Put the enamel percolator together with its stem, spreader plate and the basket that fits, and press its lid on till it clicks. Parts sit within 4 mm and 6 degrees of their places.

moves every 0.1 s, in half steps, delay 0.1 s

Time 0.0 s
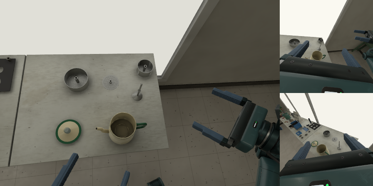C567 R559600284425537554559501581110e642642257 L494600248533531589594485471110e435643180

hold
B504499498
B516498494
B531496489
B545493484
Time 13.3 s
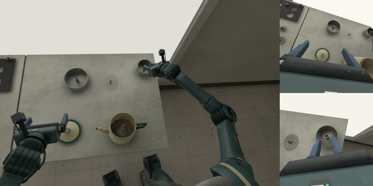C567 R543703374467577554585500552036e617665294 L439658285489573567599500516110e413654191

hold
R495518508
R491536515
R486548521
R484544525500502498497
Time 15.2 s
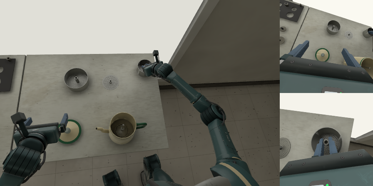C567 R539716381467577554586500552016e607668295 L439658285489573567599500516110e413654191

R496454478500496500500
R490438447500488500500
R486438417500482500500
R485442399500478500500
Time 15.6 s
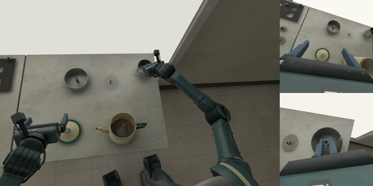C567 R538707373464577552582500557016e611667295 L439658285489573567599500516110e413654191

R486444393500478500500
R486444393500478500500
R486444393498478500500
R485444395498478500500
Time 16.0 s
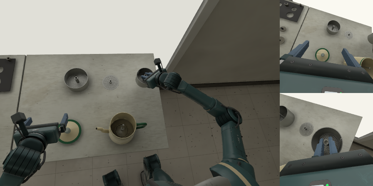C567 R534694352457577547573499568016e623665292 L439658285489573567599500516110e413654191

R487444395500478500500e528476496
R487444395500478500500
R490446393498478500500
R490444393498478500500
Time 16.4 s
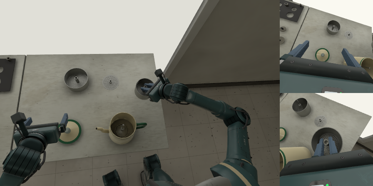C567 R532683330450577540562500579016e629661291 L439658285489573567599500516110e413654191

R489446395500478500500
R491448399500478500500
R493452407500480500500
R493462427500484500500
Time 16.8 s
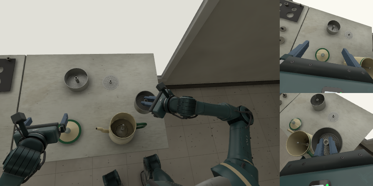C567 R530672309445577531549500587016e630657291 L439658285489573567599500516110e413654191

R496474450500490500500
R498486474
R499494492498498500500
hold
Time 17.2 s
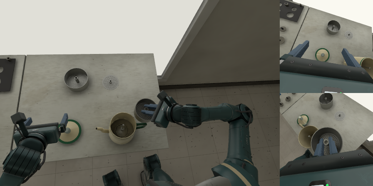C567 R529667300443577528544500590016e628656293 L439658285489573567599500516110e413654191

hold
R481500489
R458500475
R431500459
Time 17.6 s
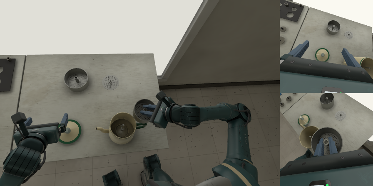C567 R526667299443577527543500590016e627656294 L440658285489573567599500516110e413654191

R417500450
R421500452498500500500
R437502461
R462512475
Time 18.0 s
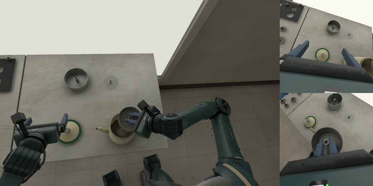C567 R510667289443578527543501590016e606658299 L439658285489573567599500516110e413654191

R481520487500500502500
R492524495
R498526498
R500530500
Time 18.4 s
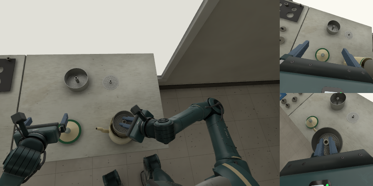C567 R506671287443578527543501590016e600660299 L439658285489573567599500516110e413654191

R500536500
R500550500
R500562500
R500564498
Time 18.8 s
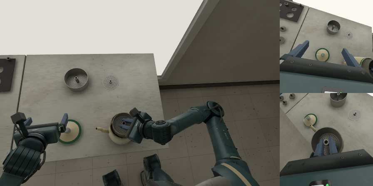C567 R506681287443578527543501590016e603664297 L439658285489573567599500516110e413654191

R500554498e519520487
R500542500
R500530502
R500516500
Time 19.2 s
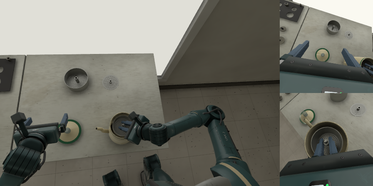C567 R506691287443578527543501590016e606669294 L439658285489573567599500516110e413654191

hold
hold
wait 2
R500498500500500500514
hold
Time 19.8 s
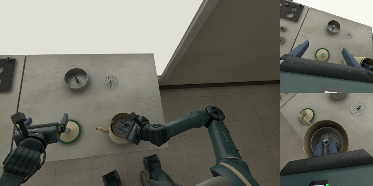C567 R506692287443578527543501590016e607670294 L439658285489573567599500516110e413654191

R500500500
hold
hold
hold
R510480497
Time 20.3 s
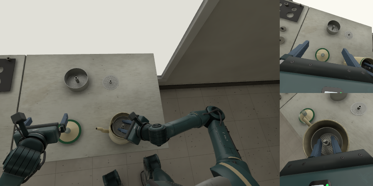C567 R506692287443578527543501590030e607670294 L439658285489573567599500516110e413654191

R523456492
R533428488
R537416493500500500503
R518424529500504500500
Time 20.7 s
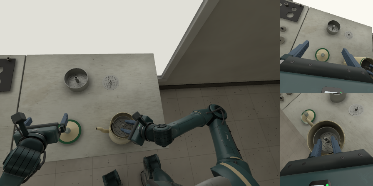C567 R510684285443578527543501590030e608667295 L439658285489573567599500516110e413654191

R491446570500508500504
R473470598500510500500
R468488608500510500503
R468498612500512500500
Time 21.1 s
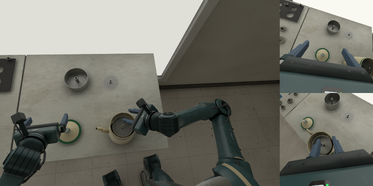C567 R510672296444577529547501588037e608659298 L439658285489573567599500516110e413654191

R468498614502512500500
R466500612502512500500
R466502610502512500500
R468512608502510500500
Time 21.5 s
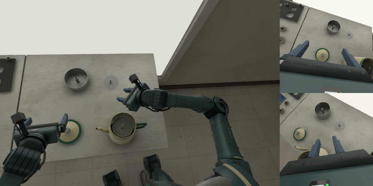C567 R504671319447578534554501584040e603657300 L439658285489573567599500516110e413654191

R471526600502510500500
R474556584502508500500
R479584563502506500500
R487604547502506500500
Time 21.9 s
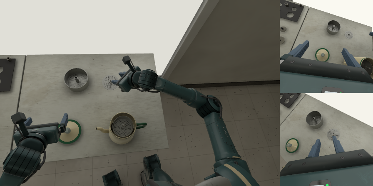C567 R498677340449578537560501580040e595657301 L439658285489573567599500516110e413654191

R487610537
R490604529500502502500
R492596524500502502500
R495576518
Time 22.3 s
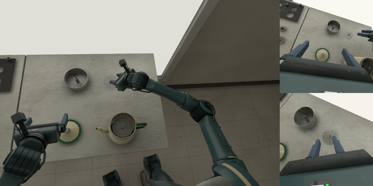C567 R496698348450577539562501578040e592664298 L439658285489573567599500516110e413654191

R495552510
R498526504
R500510500
hold
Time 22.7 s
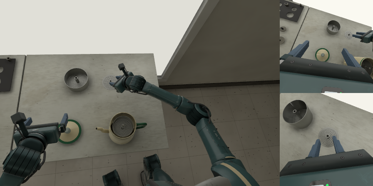C567 R495710351450577540563500578040e590668295 L439658285489573567599500516110e413654191

R500500500
R500504502
R495518508500502500500
R489536515500502498495
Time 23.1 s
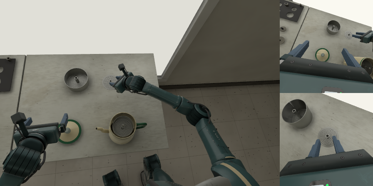C567 R495711351450577540563500578040e590668295 L439658285489573567599500516110e413654191

R480544521
R476544522500500500500
R476538520
R481532517
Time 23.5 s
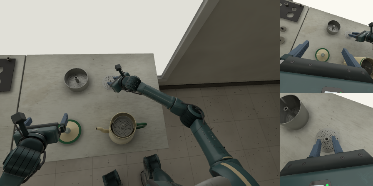C567 R491720355451577540563500577035e583670294 L439658285489573567599500516110e413654191

R487518511
R496506504500500500497
hold
R500500500500500500468
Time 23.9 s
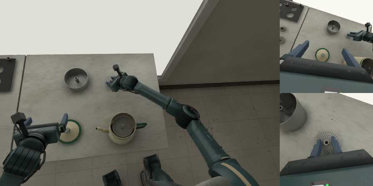C567 R489723357451577540563500577032e577670293 L439658285489573567599500516110e413654191

hold
R500500500
hold
hold
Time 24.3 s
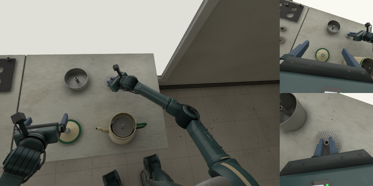C567 R489723357451577540563500577017e577670293 L439658285489573567599500516110e413654191

hold
R500476498
R502448496
R507416488
R513400481500498500500
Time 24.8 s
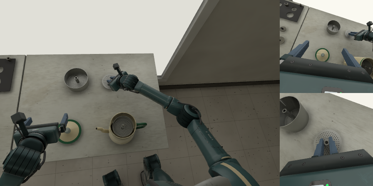C567 R489718357451577540563500577017e579668294 L439658285489573567599500516110e413654191

R514388477
R514388475500496500500
R516390473
R521392465500496500500
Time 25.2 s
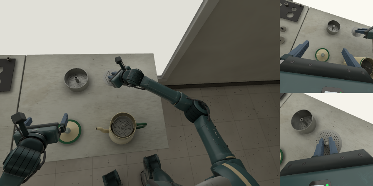C567 R491696352450577540562500578017e586662298 L439658285489573567599500516110e413654191

R528406452500494498500
R537422434500492498500
R546454417500490500500
R553484404498488500500
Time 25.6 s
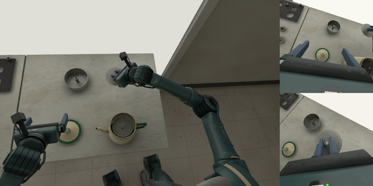C567 R497676343449577538559499581017e594656301 L439658285489573567599500516110e413654191

R558502396498488500500
R558504396498488500500
R558504396498488500500
R557504398498488498500
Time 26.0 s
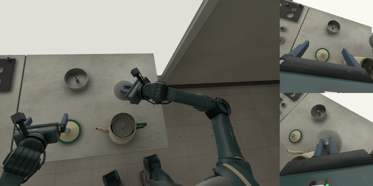C567 R508674322445577534552500585017e608658299 L439658285489573567599500516110e413654191

R555504402498488498500e557500484
R550504411498490500500e551498484
R537502430500492500500e537496489
R526502452500494500500e523500492
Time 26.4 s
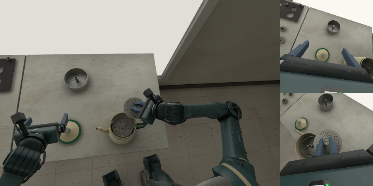C567 R519674303443577529546500589017e620658296 L439658285489573567599500516110e413654191

R514502475
R505502490
hold
hold
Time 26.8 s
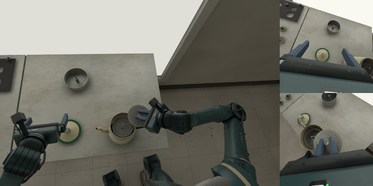C567 R523674296443577528543500590017e623658294 L439658285489573567599500516110e413654191

R481500491
R462500477498500500500
R442500466
R437502461498500500500
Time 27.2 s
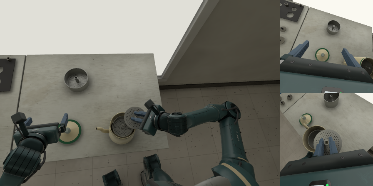C567 R517674293443577527543500590017e618659296 L439658285489573567599500516110e413654191

R442504466
R460510475498500502500
R479518486
R492524495
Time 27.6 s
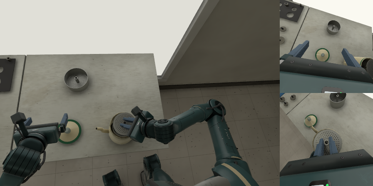C567 R507676287443577527543501590017e603662298 L439658285489573567599500516110e413654191

R498526498
R500526500
R500524500
R500524500
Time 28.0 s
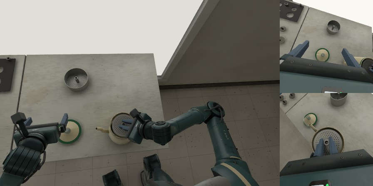C567 R506681286442577526543501590017e604665297 L439658285489573567599500516110e413654191

R500522500
R502520500
R500512500
R500506500
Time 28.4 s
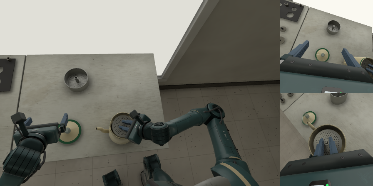C567 R507686286442577526543501590017e605667296 L439658285489573567599500516110e413654191

hold
hold
R500500500500500500514
hold
R500500500
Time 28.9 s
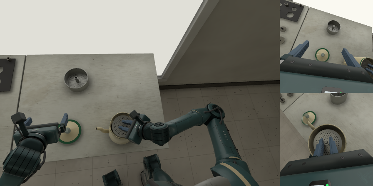C567 R506686286442577527543501590023e605668295 L439658285489573567599500516110e413654191

hold
hold
hold
R510478495 L502522496498500500477
R525456494 L505544490496498500460
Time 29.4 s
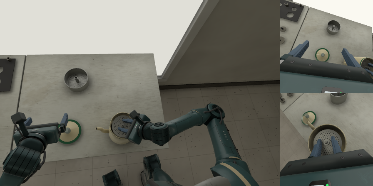C567 R507686286442577527543501590031e605668295 L439658285489573567599500516110e413654191

R541438513500506500500 L508564478490494497460
R553438540500512500500 L508572472486490497460
R563452567502520500500 L508586474488492497466
R568468585502524500500 L508596478492494497500
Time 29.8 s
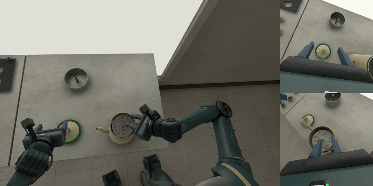C567 R516673291444577530548502588031e610662297 L441672281487578561598500521074e414656187

R572476593502526500500e581468484 L507604482
R576478592504526502500 L507602486498498500500
R582476588504526502500 L507598486498498500500
R586478580502526502500 L507588488
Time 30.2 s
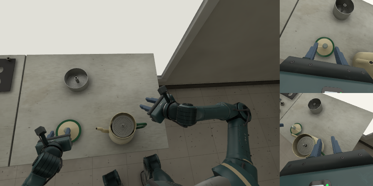C567 R531668310449576541564501577031e626655294 L442693278486580559597500523054e415660180

R595476573502528502500 L505568492498500500500
R600478563504528500500 L504546494
R596478559504526500500 L502522496
R586480556502524500500
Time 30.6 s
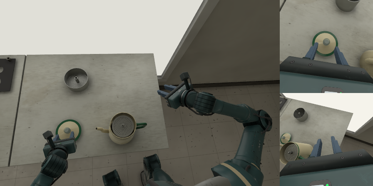C567 R551663324457574552577500564031e642650286 L443706276486580558597500523054e417664177

R567484545502518502500
R544490531502512500500
R523494518500508500500
hold
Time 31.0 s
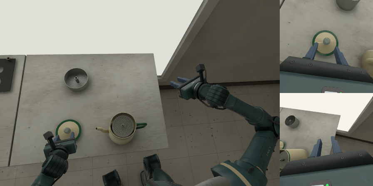C567 R564660333463573557584500554031e651645279 L443706276486580558597500523054e417664177

hold
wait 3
R498500498
hold
hold
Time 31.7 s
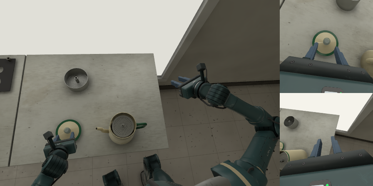C567 R564660333464574557585500553031e651645279 L443706276486580558597500523054e417664177

hold
L497512514
L496524526500498500494
L494532532
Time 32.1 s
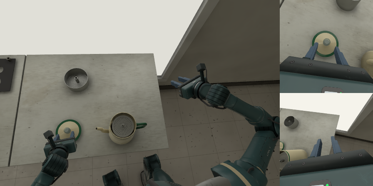C567 R564660333464574557585500553031e651645279 L443708278486580558597500523054e418665178

L494534530500500500494
L494534524
L497528520
L497516512
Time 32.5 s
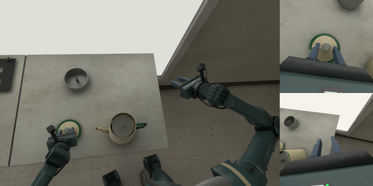C567 R564660333464574557585500553031e651645279 L442714283486581558597500524044e420671182

hold
hold
L500500498500500500460
L500500500500500500460
L500500500500500500460
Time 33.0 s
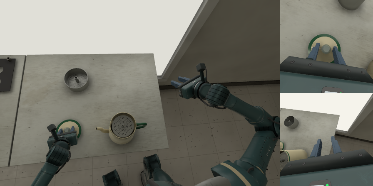C567 R564660333464574557585500553031e651645279 L441716284486580558597500524043e421672183

L500500500500500500467
hold
hold
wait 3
L500478500
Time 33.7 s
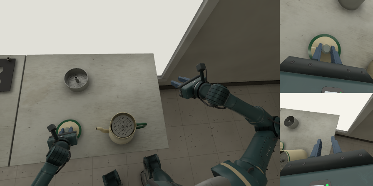C567 R564660333464574557585500553031e651645279 L441716284486580558597500524028e421672183

L502452500
L506418502500502500500
L512400503500504500500
L514388503500506502500
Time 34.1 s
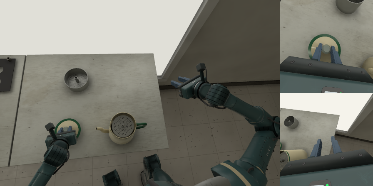C567 R564660333464574557585500553031e651645279 L442707284486581557597500523028e419670184

L516386501
L518386501500504500500
L520388503500506498500
L526392504500510500500
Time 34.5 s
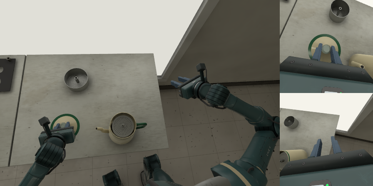C567 R564660333464574557585500553031e651645279 L445684284488581558598500520028e417664191

L538398505502512500500
L564424505502520500500
L590450506500528500500
L606478510500532500500
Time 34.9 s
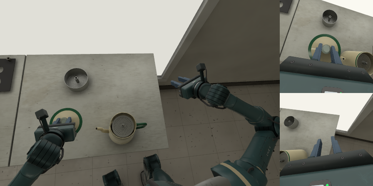C567 R564660333464574557585500553031e651645279 L454664285494580559599500511028e417660204

L615492512500536500500
L618502506500536500500
L614506498500536500500
L603518489500532498500
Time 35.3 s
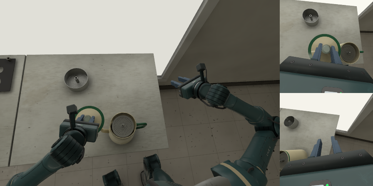C567 R564660333464574557585500553031e651645279 L477661287508581559599501486028e423661219

L587532486500526498500
L563536488500518500500
L541530493500512500500
L518518497500506500500
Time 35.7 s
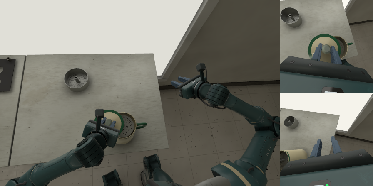C567 R564660333464574557585500553031e651645279 L495667285519581556595500468028e430665226

L506506498
hold
hold
L520496503
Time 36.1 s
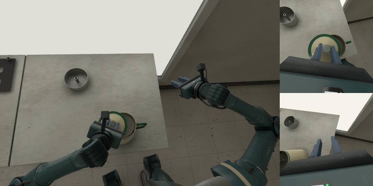C567 R564660333464574557585500553031e651645279 L498669284520581556594500465028e431666226

L541496509
L553500510
L549504510
L532514506
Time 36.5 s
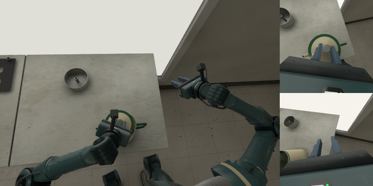C567 R564660333464574557585500553031e651645279 L506669286520581556594500466028e436666233

L516524503
R500500500 L504528500
L500526498
L498516498
